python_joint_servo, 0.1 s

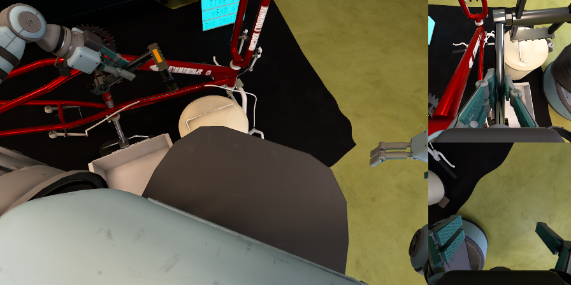R joints 31 24 83 22 -114 -3, 429 -354 509, 0 0 -100, 0 -100 0, 120. L joints 4 66 92 92 -70 -51, 412 402 588, 41 -42 -81, -74 -67 -3, 14. Torso joints 13. Camera 78 22 1072, 40 15 -90, 35 -94 0
right.servo_j([0.540, 0.415, 1.441, 0.388, -1.992, -0.058])
right.gripper.move(0.120)
left.servo_j([0.078, 1.150, 1.598, 1.606, -1.213, -0.889])
left.gripper.move(0.014)
torso.move(0.013)

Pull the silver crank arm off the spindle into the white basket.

right.servo_j([0.539, 0.416, 1.443, 0.390, -1.991, -0.057])
left.servo_j([0.075, 1.157, 1.597, 1.619, -1.209, -0.891])
left.gripper.move(0.000)
